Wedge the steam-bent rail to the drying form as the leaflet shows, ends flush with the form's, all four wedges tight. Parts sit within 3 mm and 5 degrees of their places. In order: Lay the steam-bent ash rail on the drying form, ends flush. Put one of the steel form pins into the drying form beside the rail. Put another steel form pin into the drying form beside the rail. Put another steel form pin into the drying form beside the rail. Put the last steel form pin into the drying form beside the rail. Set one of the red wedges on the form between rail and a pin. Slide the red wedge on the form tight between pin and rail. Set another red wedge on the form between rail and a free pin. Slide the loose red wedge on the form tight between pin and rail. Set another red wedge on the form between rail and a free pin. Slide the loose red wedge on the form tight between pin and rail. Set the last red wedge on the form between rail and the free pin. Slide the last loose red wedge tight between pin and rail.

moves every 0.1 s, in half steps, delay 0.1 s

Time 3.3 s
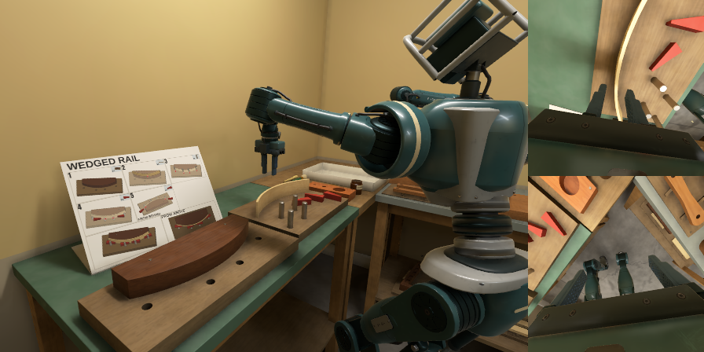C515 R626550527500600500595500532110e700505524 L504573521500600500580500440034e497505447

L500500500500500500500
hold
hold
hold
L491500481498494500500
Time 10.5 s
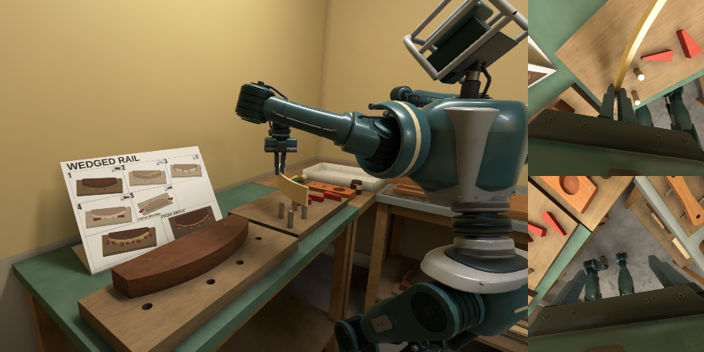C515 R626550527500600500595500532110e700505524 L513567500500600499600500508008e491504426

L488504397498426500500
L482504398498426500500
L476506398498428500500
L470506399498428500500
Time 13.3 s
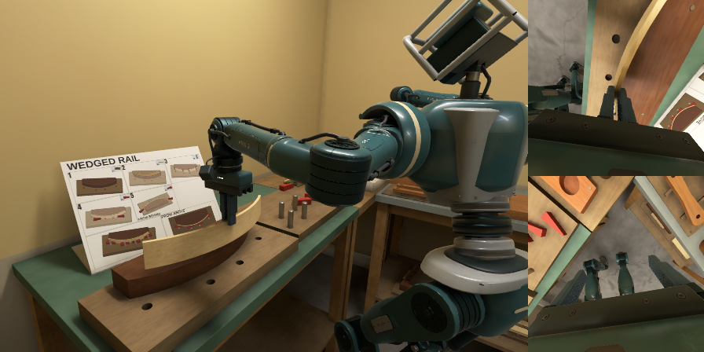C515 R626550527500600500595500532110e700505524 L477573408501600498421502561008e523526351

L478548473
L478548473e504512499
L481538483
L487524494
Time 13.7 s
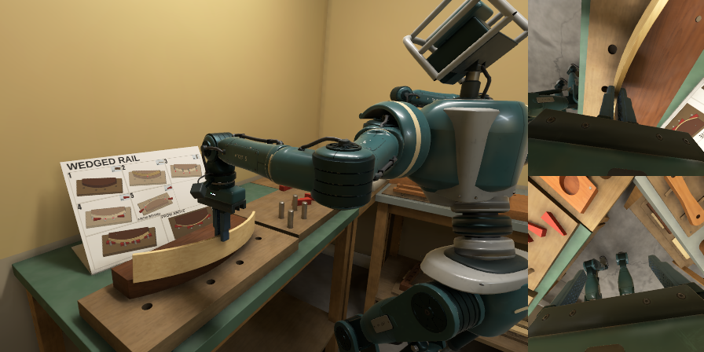C515 R626550527500600500595500532110e700505524 L473582403500600498421501561008e525527350

L490518502
L493514505
hold
L498502502
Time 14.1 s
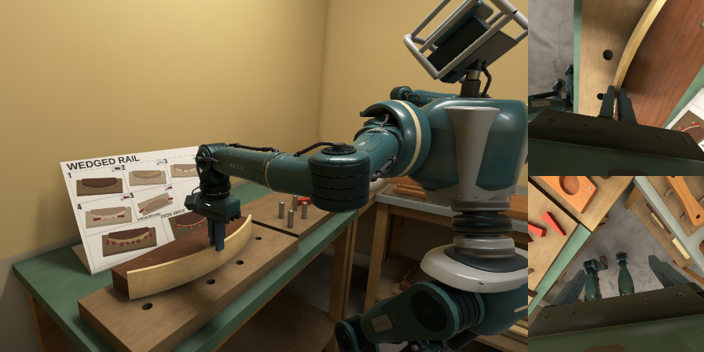C515 R626550527500600500595500532110e700505524 L470587402500600499421501561008e524528351

L498500502500500502500
hold
hold
L498500502500500500516
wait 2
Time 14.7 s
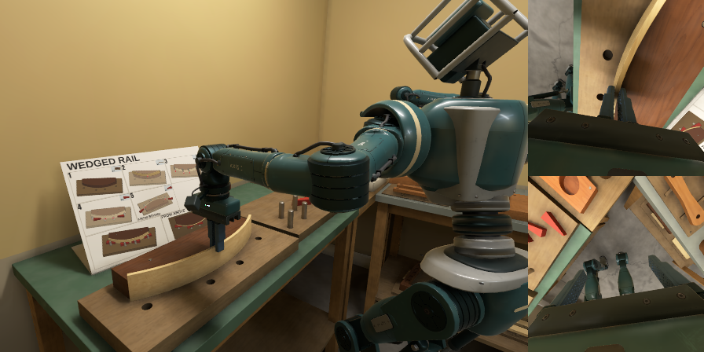C515 R626550527500600500595500532110e700505524 L470587402500600499421501561009e523528351

hold
hold
hold
L503488504500502500500
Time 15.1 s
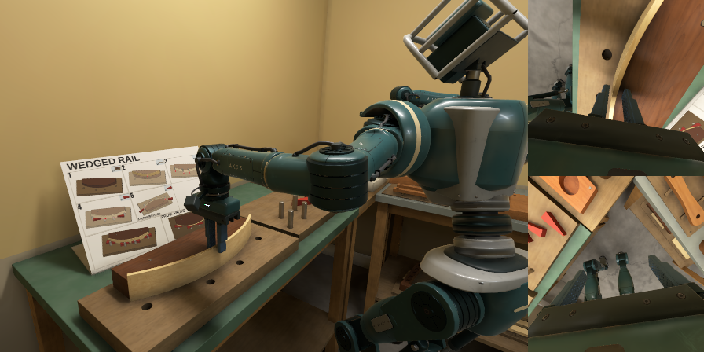C515 R626550527500600500595500532110e700505524 L470587402500600499421501561024e523528351

L506466511500506500500
L520460535500520500500
L539472571500540500500e476498516
L554488599500552500512e460504530
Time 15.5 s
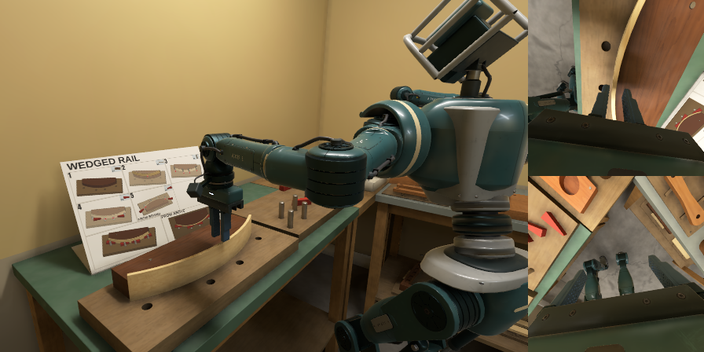C515 R626550527500600500595500532110e700505524 L473581408500600499428501569024e522526352

L558498610500558500500
L560502610500560500500
L560504610500562498500
L560502612500562498500e431496578
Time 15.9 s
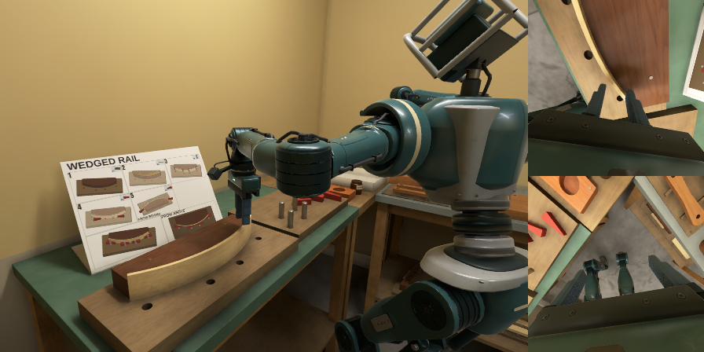C515 R626550527500600500595500532110e700504525 L486581432499600498464501593036e512526360

L560504612500560498500e433498587
L560502610502560500500
L560502610502560500500
L560502610500560498500
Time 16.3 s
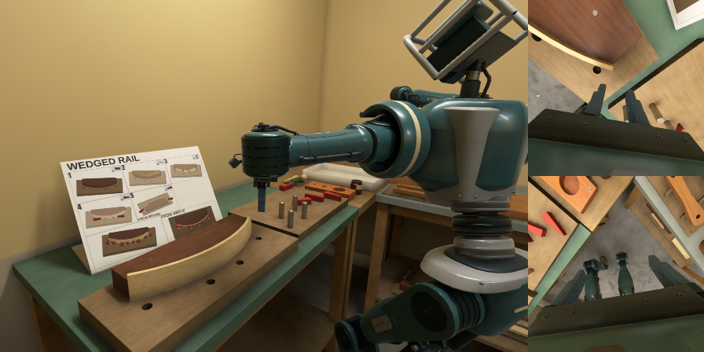C515 R626550527500600500595500532110e700505524 L498582456500600498509502600036e497524379

L557502608500560498500
L554504599502554500500
L545506582502544500500
L532506560500532500500
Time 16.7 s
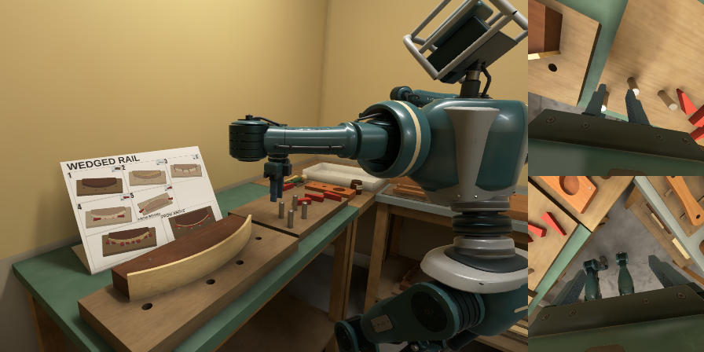C515 R626550527500600500595500532110e700505524 L510583478500600498549502587036e489522405

L520506539502522500500
L511504521502512500500
hold
L500500502
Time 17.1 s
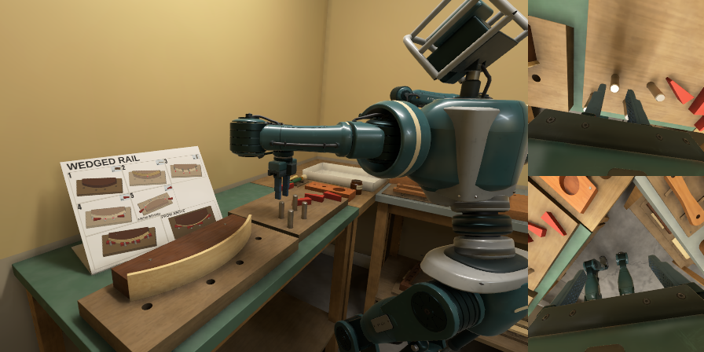C515 R626550527500600500595500532110e700505524 L514584486500600498561501579036e488522417

L500500500
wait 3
L499520496
L499540492502498500500
L499544494
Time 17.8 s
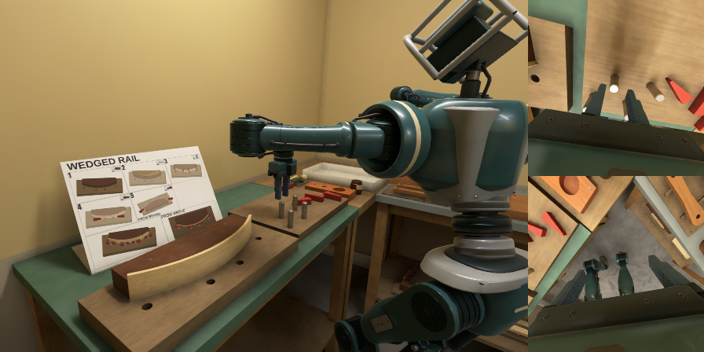C515 R626550527500600500595500532110e700505524 L514584486500600499561501579036e488522417

L500534498
L498520500
hold
L500500500
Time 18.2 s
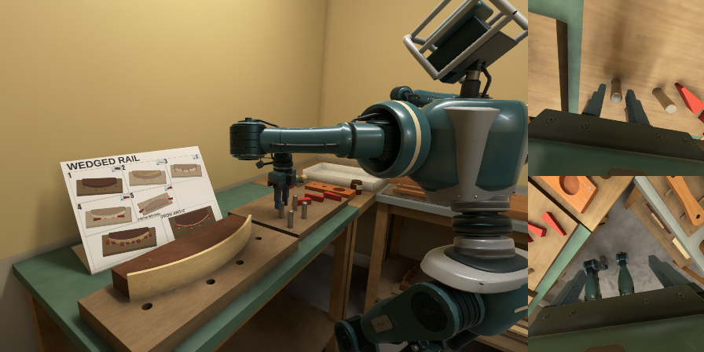C515 R626550527500600500595500532110e700505524 L514593485500600499560501580036e488524416

L500498500500500500464
hold
hold
hold
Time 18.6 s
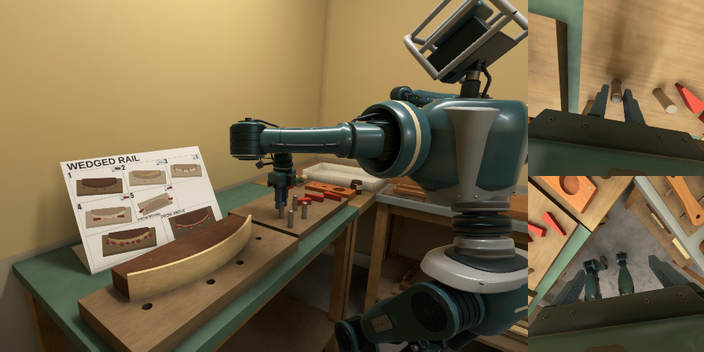C515 R626550527500600500595500532110e700505524 L514593485500600499560501580022e488524416

hold
hold
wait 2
L500478500
L500454500
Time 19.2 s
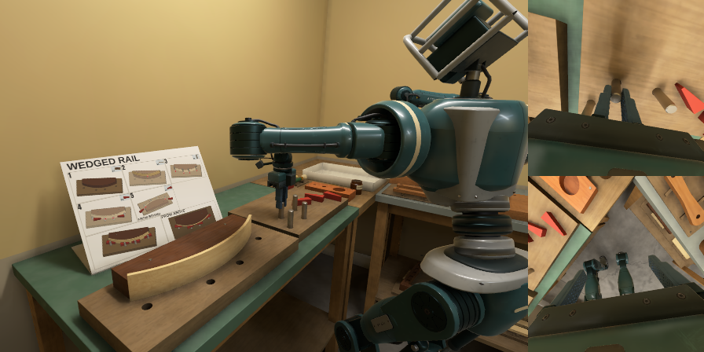C515 R626550527500600500595500532110e700505524 L514592485500600499560500580018e488524416

L499426496
L494408489
L478406463
L461422433
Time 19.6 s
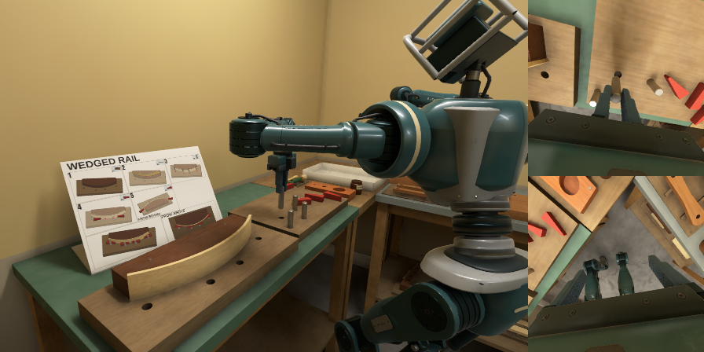C515 R626550527500600500595500532110e700505524 L513576483500600500560500580018e488521413

L445454407
L437484394
Re502500500 L434496391e538526381
L434500387
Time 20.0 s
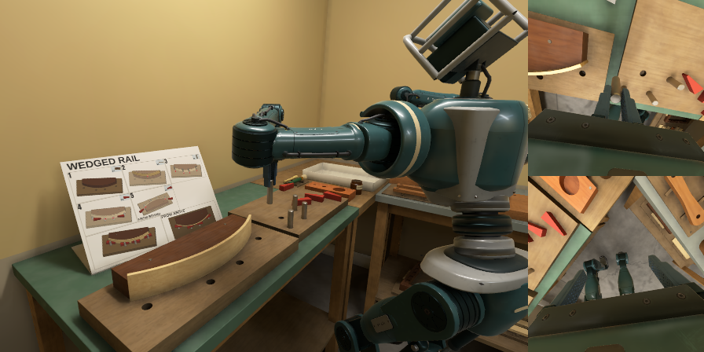C515 R626550527500600500595500532110e700505524 L501567463500600500560500580018e492522392

L434500389500502500500
L432500389
L432500391e559504422
L432502389e561482426
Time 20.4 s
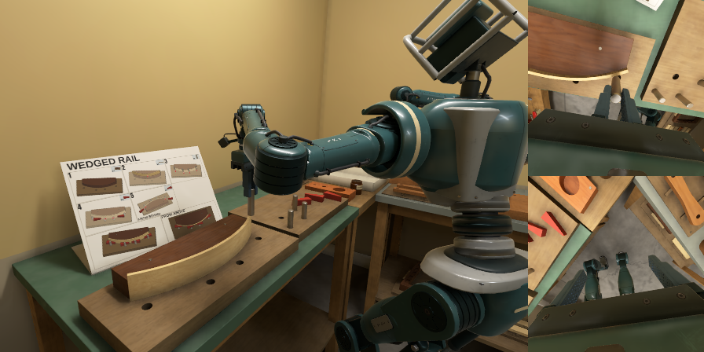C515 R626550527500600500595500532110e700505524 L487567439500600500561500579018e504528370

L432500389e557478438
L432498389e553478449
L432498389e544478461
L432500389
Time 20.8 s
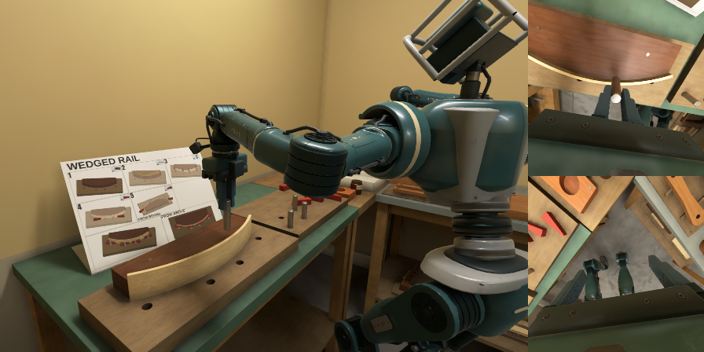C515 R626550527500600500595500532110e700505524 L473567414500600500561500579018e516524357

L432500389
L432500389
L432500389
L432502391
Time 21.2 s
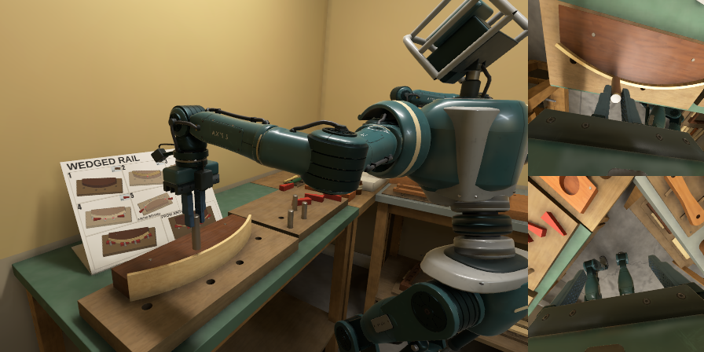C515 R626550527500600500595500532110e700505524 L458567390501600499561500579018e522521352

L434516401
L439534418
L454552449498500502500e476518516
Re500502500 L468564477e482526515
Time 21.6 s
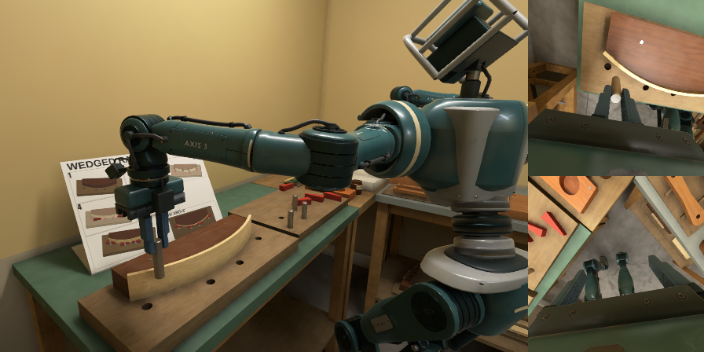C515 R626550527500600500595500532110e700505524 L446571370500600499561500579018e519521354

L481554495
L490534502
L496516503
hold
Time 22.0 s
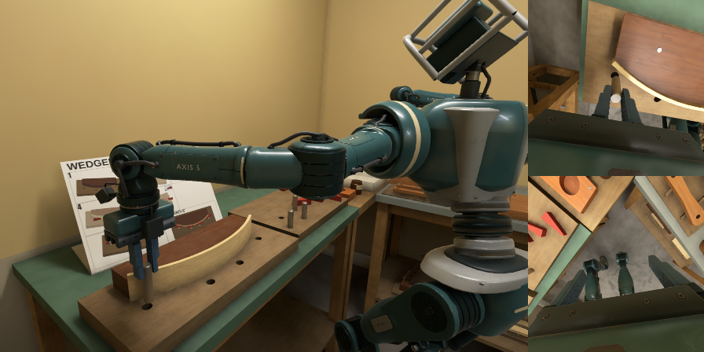C515 R626550527500600500595500532110e700505524 L442582368500600499561501579018e516525356

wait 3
L498500500
L494504501
L494506501
L494508501
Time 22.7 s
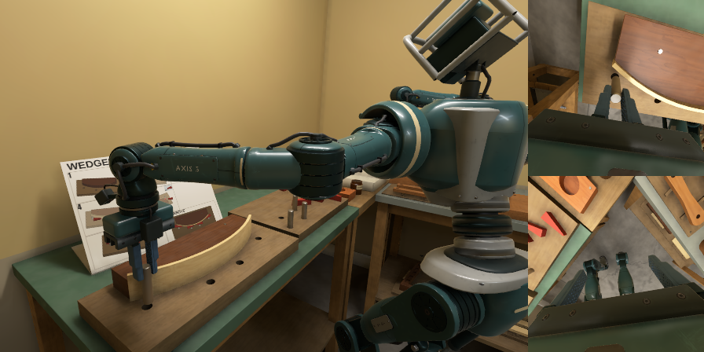C515 R626550527500600500595500532110e700505524 L442582368500600499561501579018e516525357

L496510499
L498510498
L502510500
L502510500
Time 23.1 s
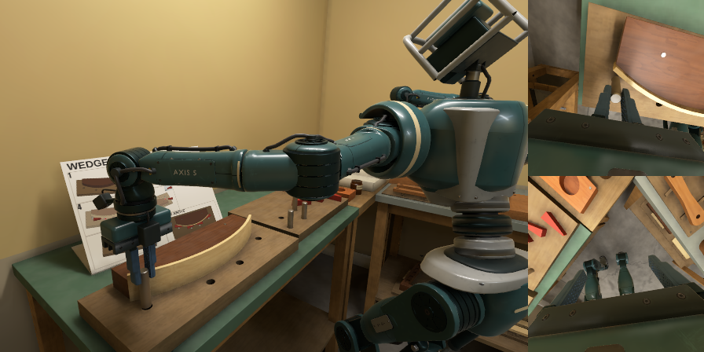C515 R626550527500600500595500532110e700505524 L441585368500600499561501579018e515526358

L500510502
L498510500
L500510502
L500510502
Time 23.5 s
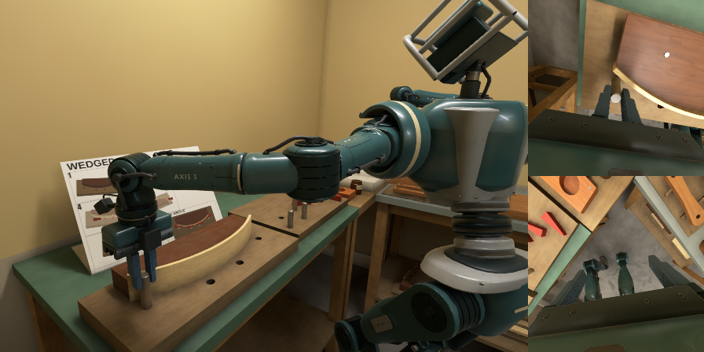C515 R626550527500600500595500532110e700505524 L441587368500600499561501579018e515527358

L500510500
L500510500
L500510502
L500508502
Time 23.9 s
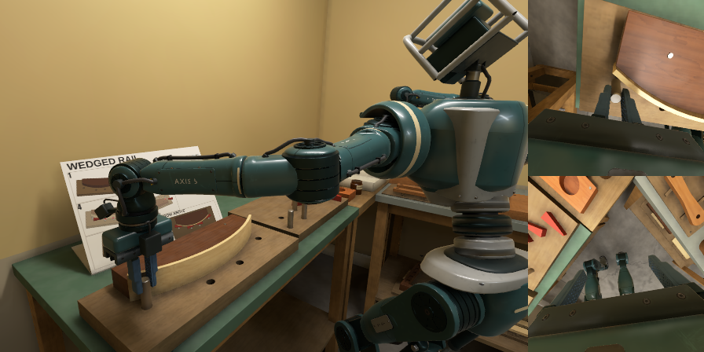C515 R626550527500600500595500532110e700505524 L441589368500600499561501579018e515527358

L500506502
hold
hold
L500502500502500498510
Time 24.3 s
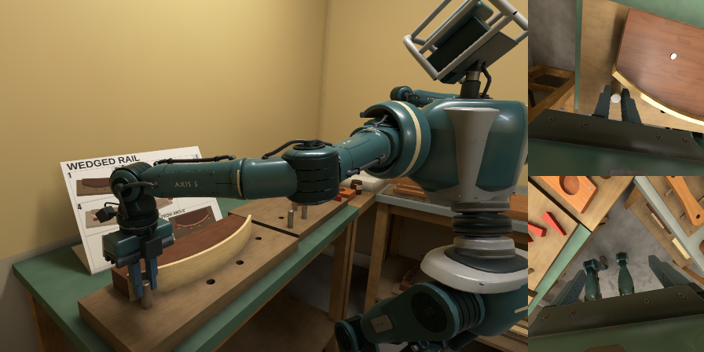C515 R626550527500600500595500532110e700505524 L441591368500600498561502579018e515528358

L500502500502500498508
L500500500500500500500
hold
L500496500
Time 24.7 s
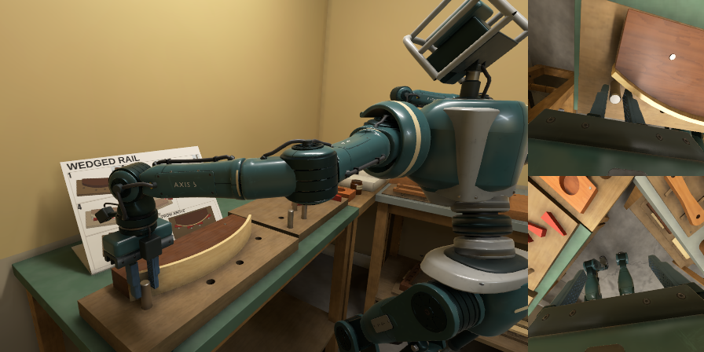C515 R626550527500600500595500532110e700505524 L441591368500600499561501579026e514528358

L502476502
L507454509
L526448536
L545458568500500500510
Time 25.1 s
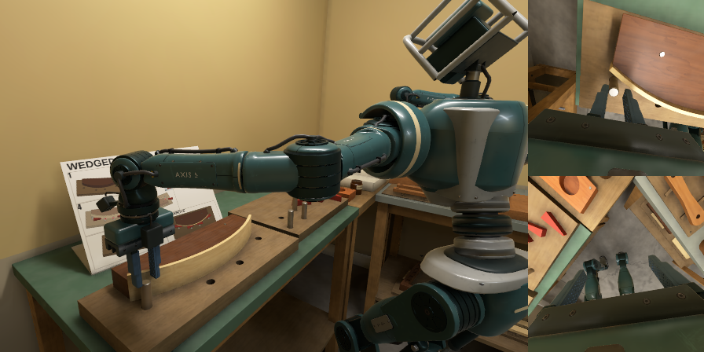C515 R626550527500600500595500532110e700505524 L441586369500600499561501579026e515526357

L561476592
L569492603e516502487
L571500606e507506495
L572500610e496504503
